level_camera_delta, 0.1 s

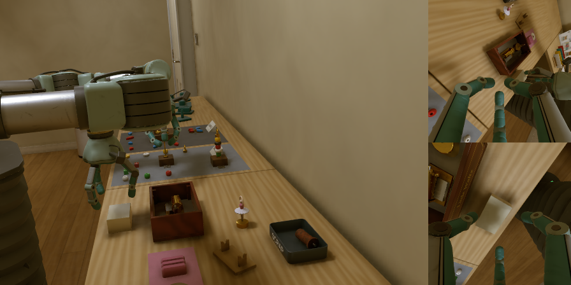R -277 370 873, 0 100 0, -98 0 -18, 86, tips 0 -51 147, 44 26 147, -44 25 147. L -160 295 1073, 12 74 -66, 14 -67 -73, 20, tips 0 18 147, 16 -9 146, -16 -9 147. Camera 453, -2 28 96, 100 6 0

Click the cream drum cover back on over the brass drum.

R501512500500500500501t500500500i500500500m500500500 L500500500500500500501t500500500i500500500m500500500
